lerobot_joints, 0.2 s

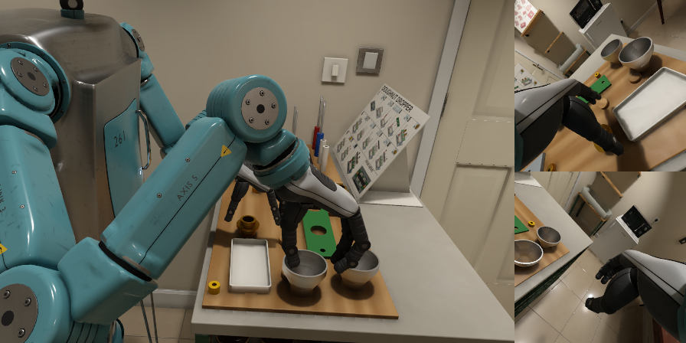R joints 40 49 -10 122 51 -101 27, 469 -322 224, -1 -1 -100, 100 8 -1, 42, tips 15 18 124, 21 75 125, 4 75 125. L joints 31 5 -55 121 -8 -111 53, 394 16 80, 0 1 -100, -100 -2 0, 94, tips 15 8 124, 22 -102 126, 4 -101 125. Torso joints 349. Base. Camera 373 -751 532, 3 91 -41, 100 0 7
{"right_j1.pos": 40.3, "right_j2.pos": 48.9, "right_j3.pos": -9.8, "right_j4.pos": 122.3, "right_j5.pos": 51.1, "right_j6.pos": -101.4, "right_j7.pos": 26.7, "right_grip.pos": 44, "right_thumb_x.pos": 14.6, "right_thumb_y.pos": 18.4, "right_thumb_z.pos": 124.3, "right_index_x.pos": 21.1, "right_index_y.pos": 75.2, "right_index_z.pos": 125.1, "right_middle_x.pos": 4.2, "right_middle_y.pos": 75.5, "right_middle_z.pos": 124.8, "left_j1.pos": 30.9, "left_j2.pos": 5.2, "left_j3.pos": -54.8, "left_j4.pos": 121.0, "left_j5.pos": -7.7, "left_j6.pos": -110.6, "left_j7.pos": 52.9, "left_grip.pos": 98, "left_thumb_x.pos": 14.7, "left_thumb_y.pos": 8.0, "left_thumb_z.pos": 124.3, "left_index_x.pos": 21.5, "left_index_y.pos": -101.5, "left_index_z.pos": 125.7, "left_middle_x.pos": 3.6, "left_middle_y.pos": -101.2, "left_middle_z.pos": 125.2, "t1.pos": 348.9, "forward.pos": 0.0, "left.pos": 0.0, "turn_left.pos": 0.0}

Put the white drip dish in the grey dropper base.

{"right_j1.pos": 40.2, "right_j2.pos": 48.9, "right_j3.pos": -9.8, "right_j4.pos": 122.2, "right_j5.pos": 51.0, "right_j6.pos": -101.3, "right_j7.pos": 26.7, "right_grip.pos": 44, "right_thumb_x.pos": 14.7, "right_thumb_y.pos": 18.1, "right_thumb_z.pos": 124.3, "right_index_x.pos": 21.0, "right_index_y.pos": 75.4, "right_index_z.pos": 125.2, "right_middle_x.pos": 4.2, "right_middle_y.pos": 75.7, "right_middle_z.pos": 124.9, "left_j1.pos": 33.8, "left_j2.pos": -2.5, "left_j3.pos": -59.9, "left_j4.pos": 112.2, "left_j5.pos": -10.0, "left_j6.pos": -110.5, "left_j7.pos": 57.0, "left_grip.pos": 98, "left_thumb_x.pos": 14.8, "left_thumb_y.pos": 8.0, "left_thumb_z.pos": 124.5, "left_index_x.pos": 21.4, "left_index_y.pos": -101.5, "left_index_z.pos": 125.8, "left_middle_x.pos": 3.7, "left_middle_y.pos": -101.4, "left_middle_z.pos": 125.2, "t1.pos": 349.4, "forward.pos": -0.2, "left.pos": 0.1, "turn_left.pos": 0.0}
